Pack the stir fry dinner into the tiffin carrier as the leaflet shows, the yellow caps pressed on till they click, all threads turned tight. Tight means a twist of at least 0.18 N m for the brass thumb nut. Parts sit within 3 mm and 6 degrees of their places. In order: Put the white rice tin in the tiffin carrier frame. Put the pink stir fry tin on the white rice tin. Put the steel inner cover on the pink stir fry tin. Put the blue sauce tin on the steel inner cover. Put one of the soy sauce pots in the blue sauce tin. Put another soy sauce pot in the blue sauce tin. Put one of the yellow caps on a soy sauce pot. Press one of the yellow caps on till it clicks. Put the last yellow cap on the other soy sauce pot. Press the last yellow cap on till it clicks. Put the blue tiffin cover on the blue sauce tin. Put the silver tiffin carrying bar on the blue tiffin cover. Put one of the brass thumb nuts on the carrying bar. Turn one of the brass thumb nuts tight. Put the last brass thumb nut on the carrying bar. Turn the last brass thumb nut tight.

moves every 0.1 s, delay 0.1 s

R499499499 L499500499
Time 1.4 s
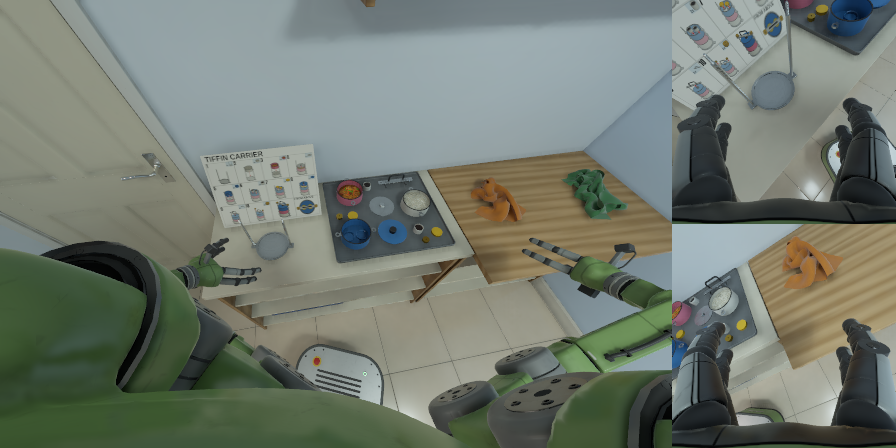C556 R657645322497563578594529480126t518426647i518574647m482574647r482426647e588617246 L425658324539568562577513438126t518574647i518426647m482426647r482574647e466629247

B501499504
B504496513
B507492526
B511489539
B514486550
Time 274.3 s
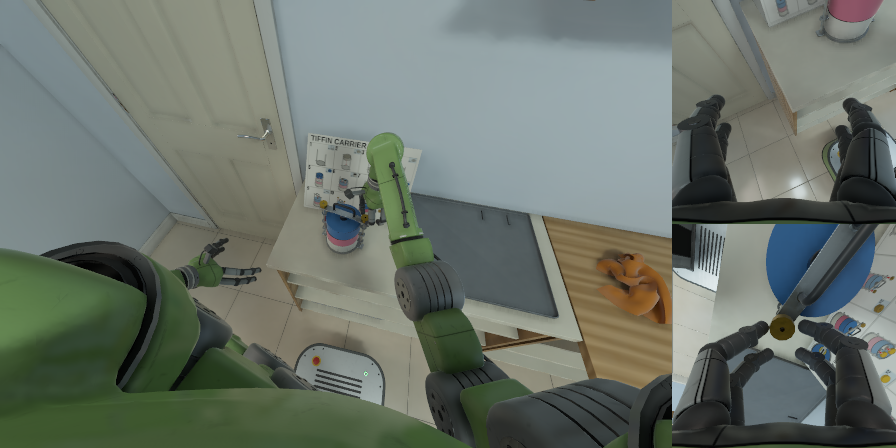C556 R528644356499600500458499591029t518477647i518522647m482520646r482481646e543602283 L425658324539568562577512438126t518574647i518426647m482426647r482574647e468615246

R498499502500472499500t500501500i500498500r500501500
R500499499500498500500t500504498i500494498m500495498r500505498
R503500495500528500500t500508497i500490496m500490496r500510496
R504500492500549500500t500509497i500488496m500489496r500511496
R503499490500557500500t500510497i500488496m500491497r500509497
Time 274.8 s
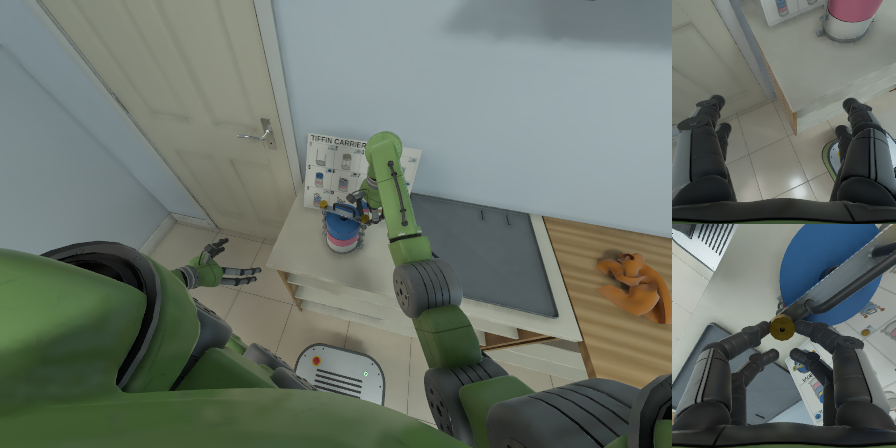C556 R529644355500600500472500596023t518479646i518518646m482510643r482490643e543600282 L425658324539568562577512438126t518574647i518426647m482426647r482574647e468615246

R501499490500557500500
R498499490500557500500r500502500
R496499491500558500500e500493492
R495499492500558501500e499496494
R494499493500557501500
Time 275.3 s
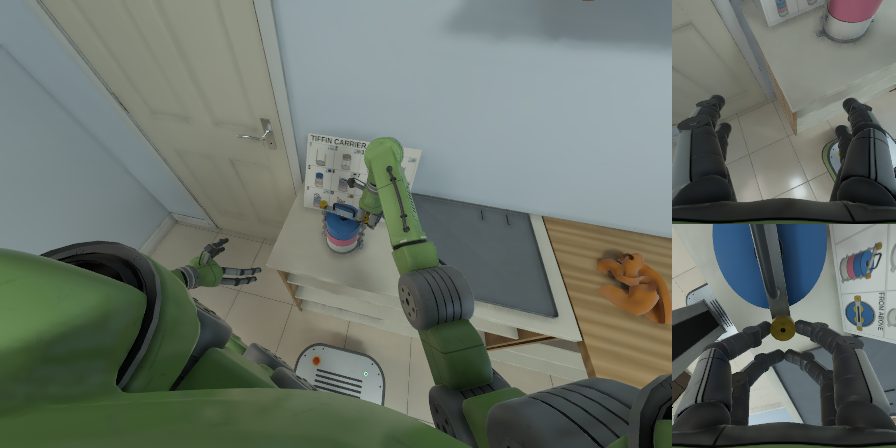C556 R528644351500600500571500570023t518480646i518519646m482507642r482493643e543597276 L425658324539568562577512438126t518574647i518426647m482426647r482574647e468615246

R492499495500557500500e498495497
R492499497500551500500t501506498i500492498m500499500r500501500e497501501
R495499498500529500500t500501500i500498500m500499500r500501500
R500499499500502500500t500499500i500501500m500501500r500499500
R504499501500472500500t500498500m500502500r500498500
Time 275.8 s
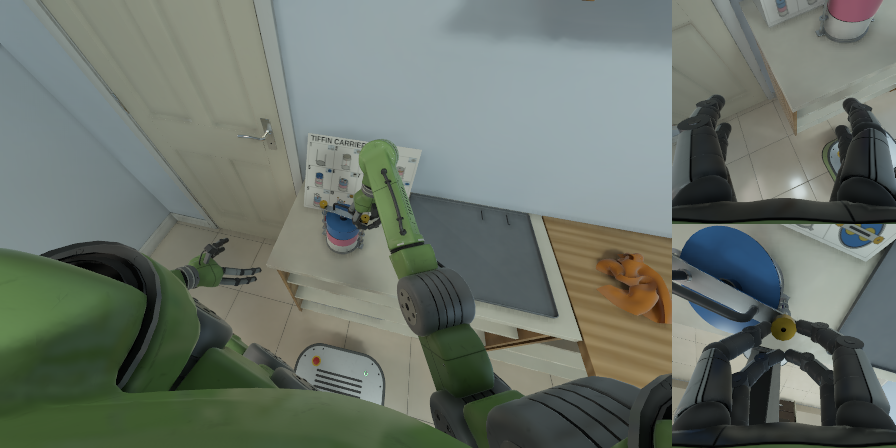C556 R525644350500600500599500510024t518480647i518520647m482507643r482493643e542595275 L425658324539568562577513438126t518574647i518426647m482426647r482574647e468615247

R507500502500451500500t500498500i500501499m500502500r500497500
R508500503500443500500t500497500i500502500m500503500r500497500e502512506 Le500499500
R507499505500443500500t500497500i500503500m500504500r500496500
R506499506500443500500t500499500m500507501r500493501
R504499507501443500500m500510502r500490502
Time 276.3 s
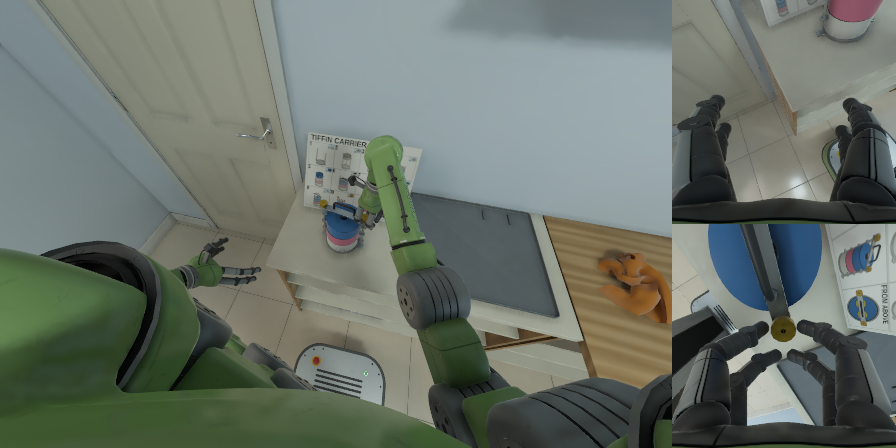C556 R528643352500600500543500590032t518476647i518523646m482512643r482487643e543599279 L425657324539568562577513438126t518574647i518426647m482426647r482574647e468613246

R502500507501442500500m500510503r500490503
R500499508500442500500t501504500i500496500m500503503r500498503
R498499507500443500500t501505500e498501510 Le500499500
R498500506501450500500t500505500i500496500
R498499503501471500500t500502499m500499499r500502499
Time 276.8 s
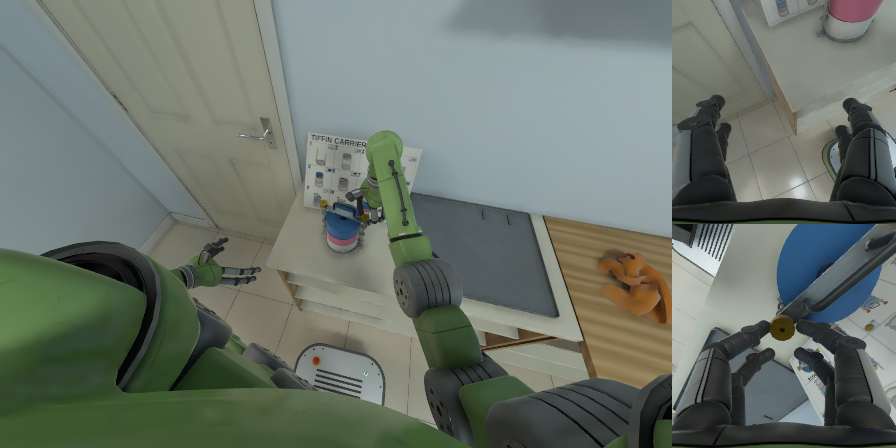C556 R528643357499600500443499582026t519479647i518521646m482519647r482482647e542602284 L425657324539568562577512438126t518574647i518426647m482426647r482574647e468613246

R500499499500499500500t500505498i500494498m500494498r500506497
R502499495500528500500t500508497i500490496m500491496r500510496
R503499492500549500500t500506498i500494498m500495498r500505498
R503499490500556500500
R501499490500557500500t500507498i500494498m500499500r500501500e502493490
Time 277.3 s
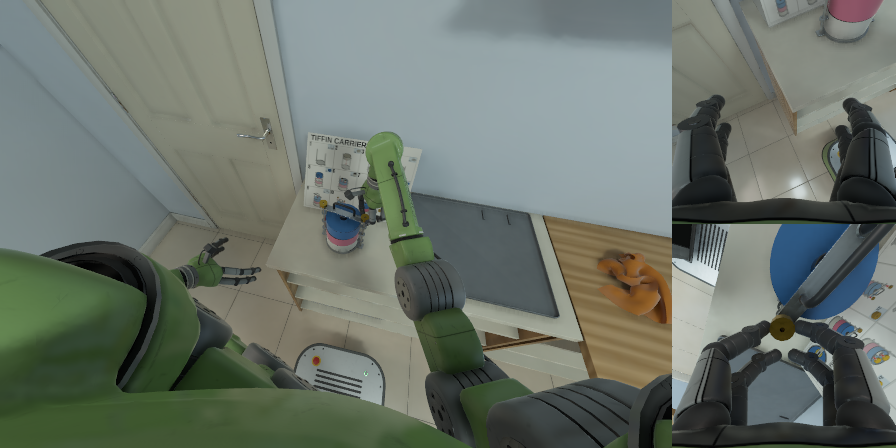C556 R529643355500600500482500598024t518479646i518519646m482512643r482489644e543600282 L425657324539568562577512438126t518574647i518426647m482426647r482574647e468613246

R498499490500558500500i500492498m500498500e501493491 Le500504500
R496499491500558501500t500508497i500491497m500497499r500503499e500491491 Le500506500
R495500492500557501500i500490497m500496499r500503499e499492493 Le500504500
R494499493500557500500i500489496r500503499
R493499495499557500500t500510497i500487496m500496499r500504499e498494497
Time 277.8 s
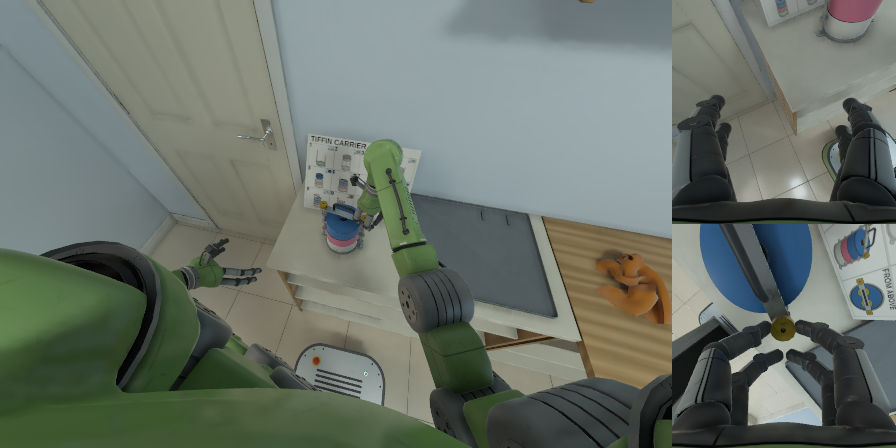C556 R527645350500600501584500554023t518480646i518519646m482508643r482492643e543596276 L425658324539568562577513438126t518574647i518426647m482426647r482574647e468616246

R493499497500551501500e498496499 Le500502500
R495499498500529500500
R499499499500509500500
Rt501506498i500491497m500503501r500498501
Rt501503499i500495498m500506502r500494502
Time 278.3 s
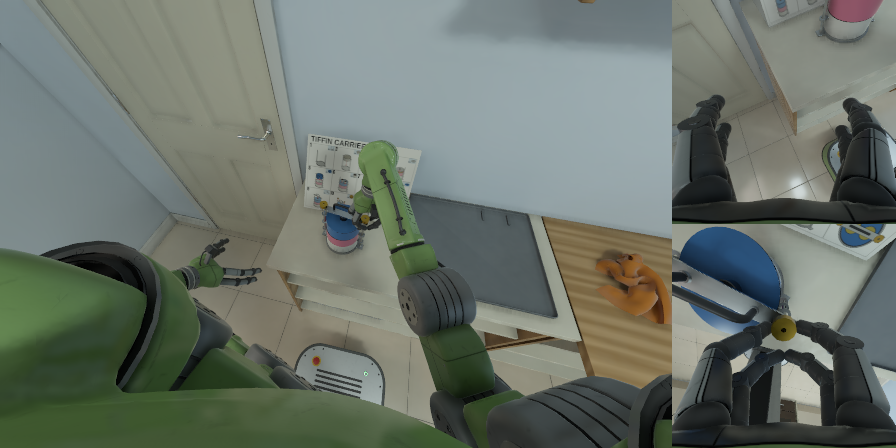C556 R525645350500600500600500509023t518481646i518519646m482508643r482493643e542595275 L426658324539568562577512438126t518574647i518426647m482426647r482574647e468617246

Rt500502499i500497499m500504501r500496501
R500499499t500501500i500499500m500499500r500501500
R501499499500493500500t499500500i500500501m500497499r500503499
R504499500500471500500t500499500i500501500m500498499r500502499
R507499501500452500500t500498499i500501499m500500499r500499499
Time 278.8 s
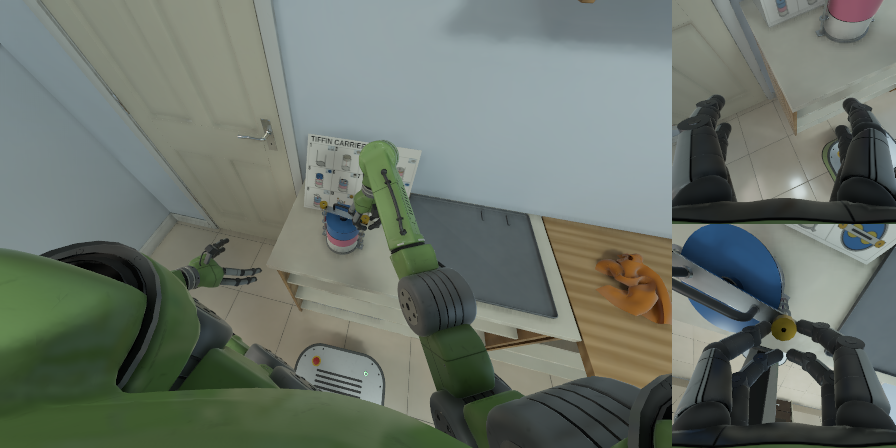C556 R526644350500600500596500528026t518479647i518521647m482509643r482492643e542595275 L426658324539568562577512438126t518574647i518426647m482426647r482574647e468617246

R508500503500444500500t500497500i500502499m500502500r500498500
R507500505501442500500t500496500i500504500m500509502r500491502e501513508 Le500499500
R506499506501443500500t500498500m500511502r500488502
R504499507500443500500i500501500m500511502r500488502
R502499508500443500500m500508502r500492502
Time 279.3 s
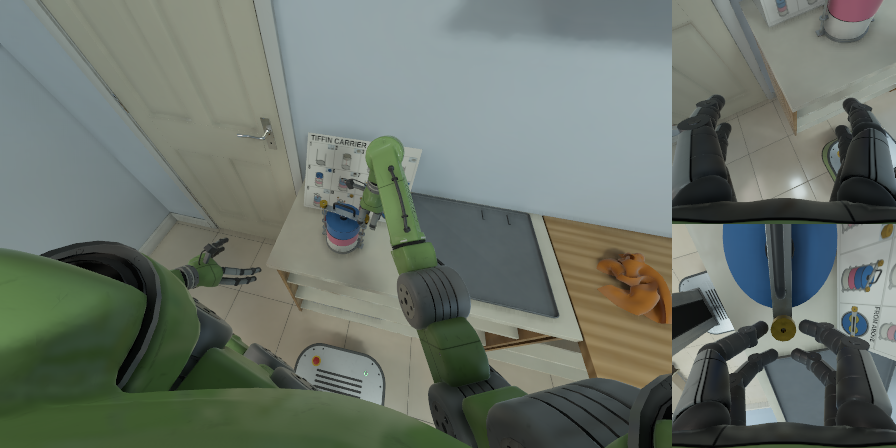C556 R529643353499600500533500595034t518475646i518525646m482518644r482483645e543599278 L425657324539568562577512438126t518574647i518426647m482426647r482574647e468615246

R500500507500443499500t500503500i500496500m500499502r500501502
R498499507501442500500t500504500i500496500m500498501r500502501
R497499506501450500500t500504500i500496500m500496500r500504500
R499500502500472500500t501500500i500499500m500499500r500501500
R500499499500498500500t500503499i500496499m500495499r500505499e500495499 Le500501500
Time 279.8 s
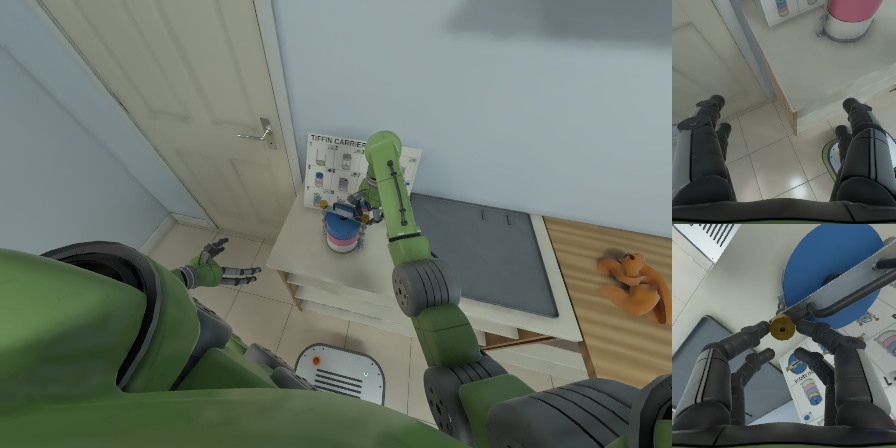C556 R528643357500600500438500578027t518478647i518521646m482519646r482481646e542602284 L426657324539568562577512438126t518574647i518426647m482426647r482574647e468615246

R503499495500528500500t500505499i500494498m500493498r500507498
R504500492500549500500i500493498m500493498r500507498
R503500490500557500500t500506498
R501499490500557500500r500503499
R498500490500557500500e501495491
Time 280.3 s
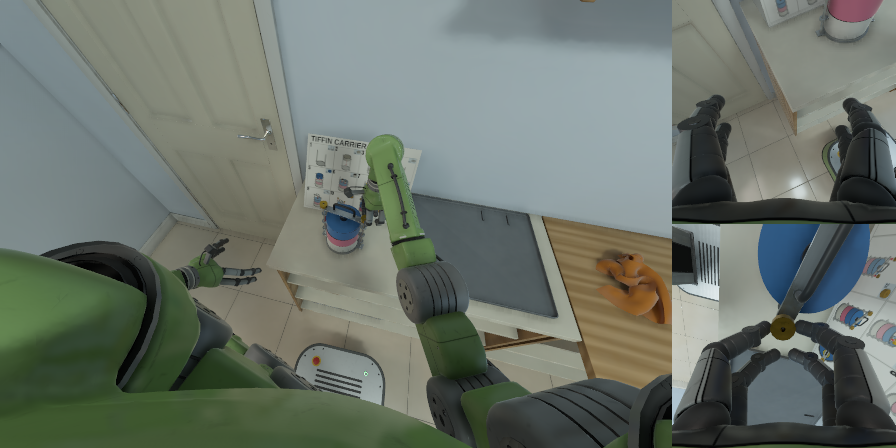C556 R529644354500600500504500600024t518480646i518520646m482512644r482488645e543599280 L425658324539568562577512438126t518574647i518426647m482426647r482574647e468616246

R496500491500557500500t500505499i500493498m500499500
R495499492500558500500
R494500493500558500500e499496495
R493500494500557500500e498502497 Le500498500
R493500496500550501500t500503499i500495499e498501498
